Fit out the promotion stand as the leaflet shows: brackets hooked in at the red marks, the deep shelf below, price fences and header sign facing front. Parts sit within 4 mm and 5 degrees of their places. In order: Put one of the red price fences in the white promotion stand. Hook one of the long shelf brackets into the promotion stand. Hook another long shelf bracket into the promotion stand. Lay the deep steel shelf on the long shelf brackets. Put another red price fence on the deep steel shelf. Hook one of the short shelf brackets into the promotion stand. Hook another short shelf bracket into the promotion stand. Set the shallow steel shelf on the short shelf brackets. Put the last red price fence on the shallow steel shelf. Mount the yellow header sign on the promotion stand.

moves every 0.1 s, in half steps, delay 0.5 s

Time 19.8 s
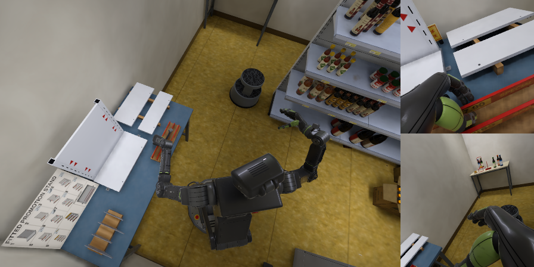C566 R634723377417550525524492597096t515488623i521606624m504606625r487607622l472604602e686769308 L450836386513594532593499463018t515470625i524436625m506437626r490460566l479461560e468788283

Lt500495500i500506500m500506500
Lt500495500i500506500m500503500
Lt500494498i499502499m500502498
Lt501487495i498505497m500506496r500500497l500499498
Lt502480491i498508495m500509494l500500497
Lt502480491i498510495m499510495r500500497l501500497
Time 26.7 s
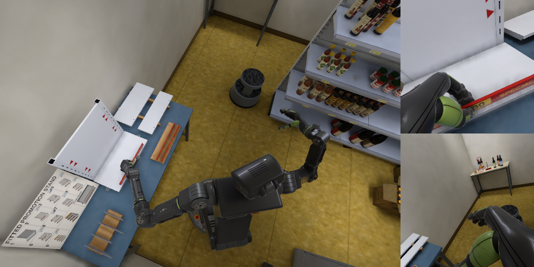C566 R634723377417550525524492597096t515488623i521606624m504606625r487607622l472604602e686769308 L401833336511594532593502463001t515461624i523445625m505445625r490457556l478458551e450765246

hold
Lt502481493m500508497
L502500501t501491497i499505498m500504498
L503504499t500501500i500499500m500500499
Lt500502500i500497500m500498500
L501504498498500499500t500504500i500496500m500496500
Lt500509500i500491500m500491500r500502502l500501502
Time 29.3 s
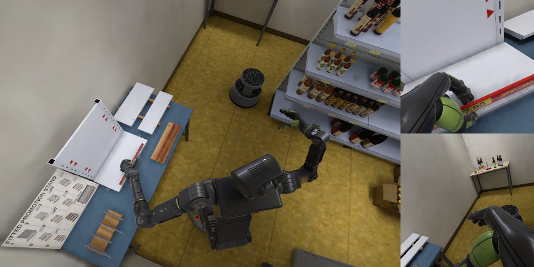C566 R634723377417550525524492597096t515488623i521606624m504606625r487607622l472604602e686769308 L400831335511594531593501463021t515471624i524435625m506435625r490460566l479461560e450763245

L484498412499462502500l500500501e539520456
L484502412499462502500e542522460
L483504414500462500500m500499500e542524467
L482502416502462501500e539520472
L483504414500462500500e538518474
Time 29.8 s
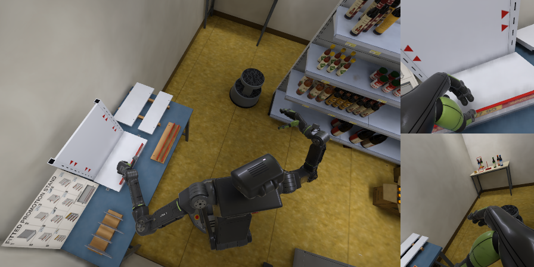C566 R634723377417550525524492597096t515488623i521606624m504606625r487607622l472604602e686769308 L399819327507594534597502475013t516466623i523438625m506438625r490459565l479461559e453762237

L483504414499462502500e534516478
L483502414499460502500e532514481
L482502416500462500500e527512485
L482502416500462500500e525510489
L482504416500462500500e521510491
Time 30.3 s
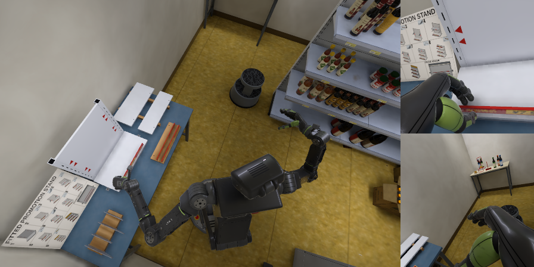C566 R634723377417550525524492597096t515488623i521606624m504606625r487607622l472604602e686769308 L394820304494594534599503510019t515470624i524436626m506436625r490460566l478461560e464767226

L484502417500462500500e517510494
L484502417501462498500e514508496
L482502416501462498500e510506499
L481500417501462498500e504504500
L481502417501462498500e502504501
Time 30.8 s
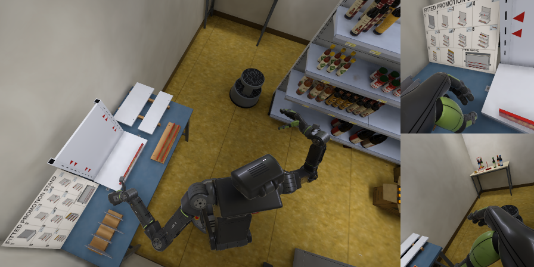C566 R634723376417550525524492597096t515488623i521606624m504606625r487607622l472604602e686769308 L388821278481594529588503548019t515470624i524436626m506436625r490460566l478461560e473771221

L483502418501462498500e498502503
L483502421500462500500e494502506
L485500426500466500500
L487500439499472497500
L489500459499480497500
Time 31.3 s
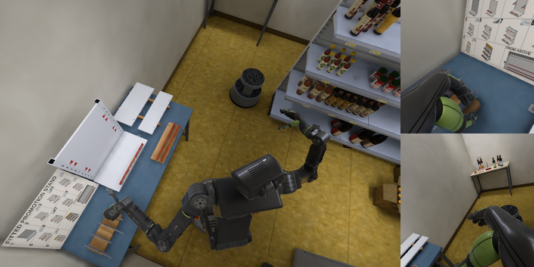C566 R634723376417550525524492597096t515488623i521606624m504606625r487607622l472604602e686769308 L382822255473594522566501575019t515470624i524436626m506436625r490460566l478461560e476773220

L494498478500488500500
L498498492
hold
hold
hold
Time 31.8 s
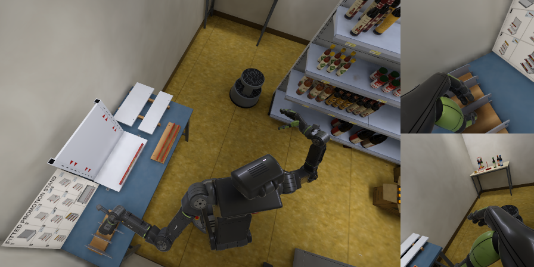C566 R634723376417550525524492597096t515488623i521606624m504606625r487607622l472604602e686769308 L378822237469594515542500591019t515470624i524436626m506436625r490460566l478461560e474773221

hold
hold
L501498505
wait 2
L501500503
L504512500
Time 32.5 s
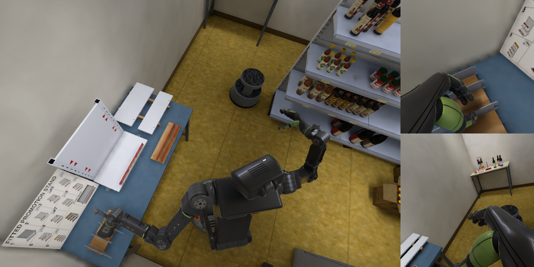C566 R634723376417550525524492597096t515488623i521606624m504606625r487607622l472604602e686769308 L377823233468594513538500593019t515470624i524436626m506436625r490460566l478461560e474773222

L507524500501498498500
L508532498
L505534499
L502530501
L502524501e500502504
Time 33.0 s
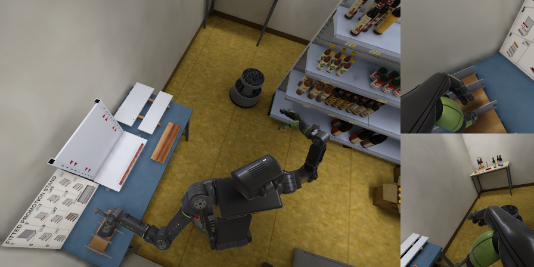C566 R634723376417550525524492597096t515488623i521606624m504606625r487607622l472604602e686769308 L378823234468594513538500593019t515470624i524436626m506436625r490460566l478461560e473773222

L502514501
hold
hold
Lt500494500i500506500m500504500
hold
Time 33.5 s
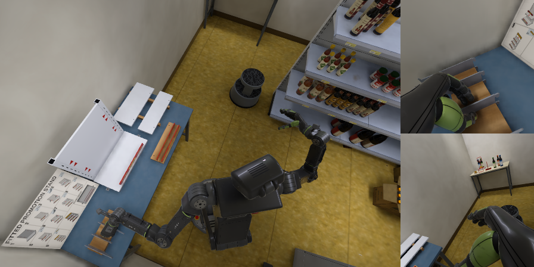C566 R634723376417550525524492597096t515488623i521606624m504606625r487607622l472604602e686769308 L379832233469594514537499593019t515470624i524436626m506436625r490460566l478461560e475776224

Lt500494500i500506500m500505500
Lt500495500i500506500m500505500
Lt500495500i500506500m500505500
Lt500495500i500506499m500505500
Lt500495500i500504499m500505500
Lt500498499m500502500
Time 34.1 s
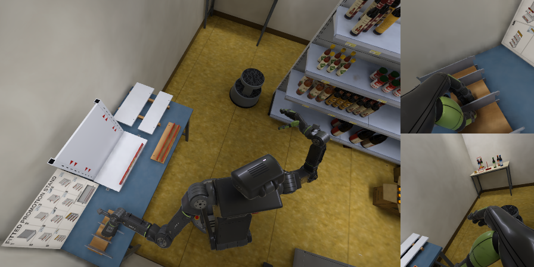C566 R634723376417550525524492597096t515488623i521606624m504606625r487607622l472604602e686769308 L379833233469594513537499593011t515466625i524441626m506439625r490460566l478461560e475776224

Lt501490496i498506498m500502498r500500499l500500499
Lt502483493i497509496m499505496r500500497l501500497
Lt503478491i497511495m499508495
L501496503r500500497l501499497
L501484503r500500497l501500497
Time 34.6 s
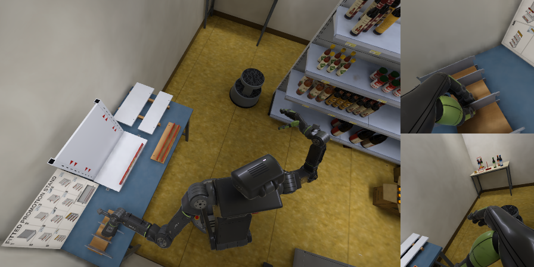C566 R634723376417550525524492597096t515488623i521606624m504606625r487607622l472604602e686769308 L379833233469594513537499593000t515461625i524447626m506446626r490460566l478461560e475776224

L501470503t502480492r500500497l500500498
L502456501r500500497l500500498
L500444504
L497434521r500499497l500499498
L491428543497500501500e473480503
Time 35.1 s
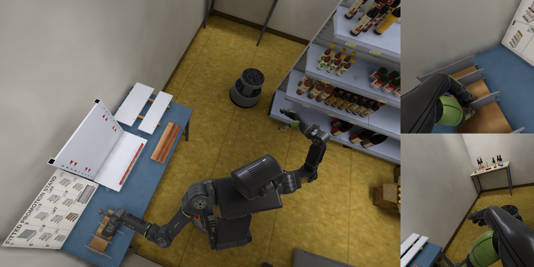C566 R634723376417550525524492597096t515488623i521606624m504606625r487607622l472604602e686769308 L379833233469594513537499593000t515459624i524447626m506447624r490460563l479460556e475776224

L484440572e458482520
L480458590497498501500t503480492r499499498l500499498e449490540
L476466602497498501500e444492553
L478468603496500500500e444488558
L478468603497500501500r500498499e445486563
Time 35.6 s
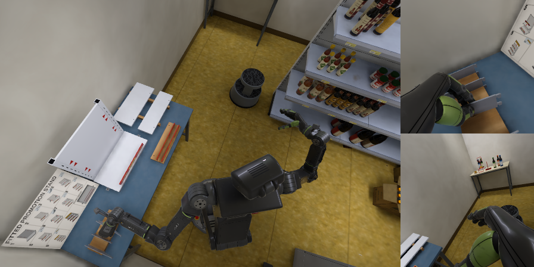C566 R634723376417550525524492597096t515488623i521606624m504606625r487607622l472604602e686769308 L379821235469594513537499593000t514459624i524448625m506446625r490460559l479460553e474773222

L479470601497500501500e449482565
L479470601497500501500e448478569
L479468601496500502500e451472573
L479468601
L480468599497498501500
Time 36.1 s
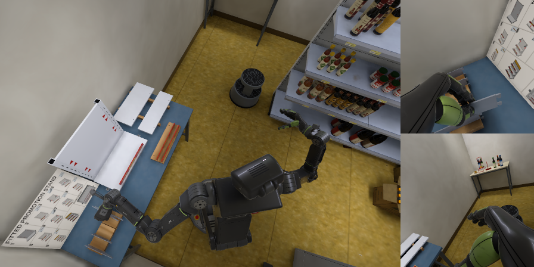C566 R634723376417550525524492597096t515488623i521606624m504606625r487607622l472604602e686769308 L373809260468594510536502593000t514459624i524448625m506446625r490459556l478459551e458769236

L476472590
L471474578499500502500
L472482553
L475488532500500500500
L485494514
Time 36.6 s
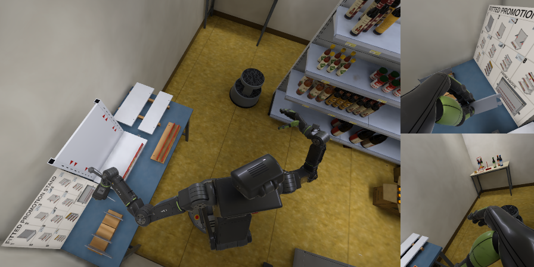C566 R634723377417550525524492597096t515488623i521606624m504606625r487607622l472604602e686769308 L366802287466594507535506593000t514459624i524448625m506446625r490457556l478459551e445762257

hold
hold
hold
hold
hold
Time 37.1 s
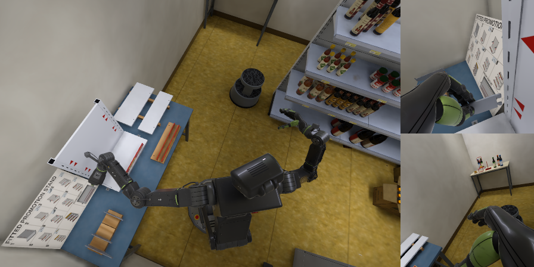C566 R634723377417550525524492597096t515488623i521606624m504606625r487607622l472604602e686769308 L359797302466594505534508594000t514459624i524448625m506446625r490457556l478459551e441756273

L504496498
L504494498
L504494498
hold
hold
hold
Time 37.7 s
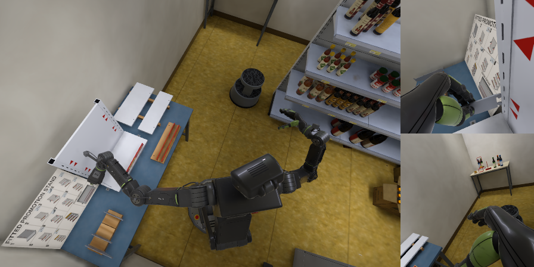C566 R634723377417550525524492597096t515488623i521606624m504606625r487607622l472604602e686769308 L358798302466594505535507594000t514459624i524448625m506446625r490457556l478459551e441756273

L498496499501498498500
L496494500502494497500
L493494500503492495500t504480492i497511496
L493496500506492494500
L493496500505492496500
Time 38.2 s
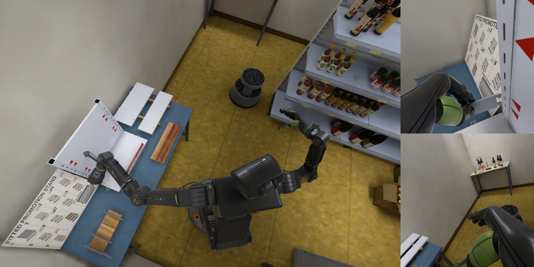C566 R634723377417550525524492597096t515488623i521606624m504606625r487607622l472604602e686769308 L359797302466594505535507594000t514459624i524448625m506446625r490457556l478459551e441756272

L496496500502494497500
L498496499501496498500
hold
hold
hold
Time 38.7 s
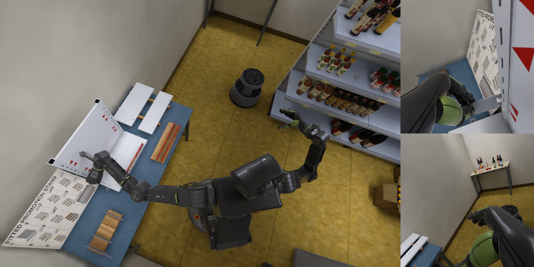C566 R634723377417550525524492597096t515488623i521606624m504606625r487607622l472604602e686769308 L356797302470595506529503596000t515459624i525448626m506446625r490457556l478459551e441754279

hold
L503492499502498501500
L501492498503496502500
L501492498
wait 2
L503496499t504480492i496511495
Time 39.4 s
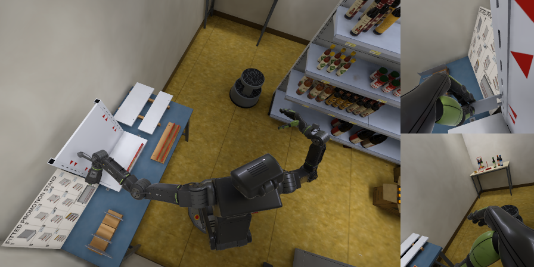C566 R634723377417550525524492597096t515488623i521606624m504606625r487607622l472604602e686769308 L356797302470595506527502596000t515459624i525448626m506446625r490457556l478459551e441753281

hold
hold
L500498500499500502500
hold
L499496502
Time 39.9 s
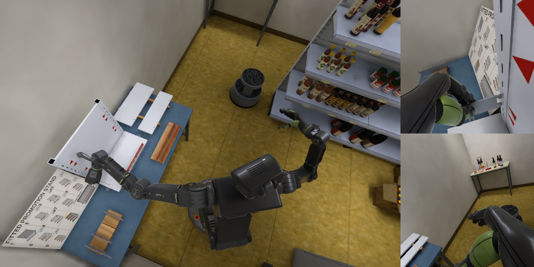C566 R634723377417550525524492597096t515488623i521606624m504606625r487607622l472604602e686769308 L356797303470595507525501597000t515459624i525449626m506446625r490457556l478459551e441753281

L497496501
hold
L498496499
L497496501
L496496502
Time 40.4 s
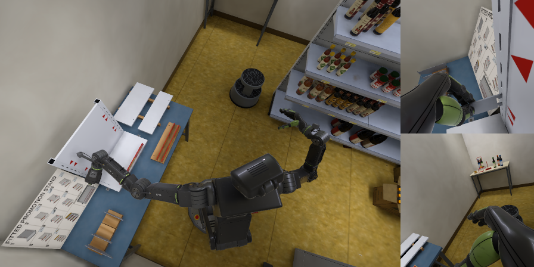C566 R634723377417550525524492597096t515488623i521606624m504606625r487607622l472604602e686769308 L355797303469595507525502597000t515459624i524448625m506446625r490457556l478459551e441753282

L496496502
L496496502
L496496502
hold
hold
